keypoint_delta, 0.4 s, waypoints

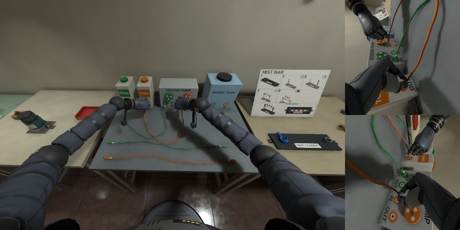R 61 507 544, 16 71 69, -97 0 23, 0, tips 14 36 125, 16 54 126, 7 44 67, -10 42 59, -21 40 54. L -179 531 566, -4 71 70, -100 0 -6, 0, tips 14 -34 125, 17 -51 125, 7 -44 67, -10 -41 60, -22 -40 55. Base. Head 0 47. Camera 588, 0 73 68, 100 0 0

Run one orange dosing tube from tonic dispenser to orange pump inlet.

R501501500498500501498500500t501509498i501493498m500500500r500500500l500500500 L499499510501499499501499499t501489497i501506498m500500500r500499499l500500500
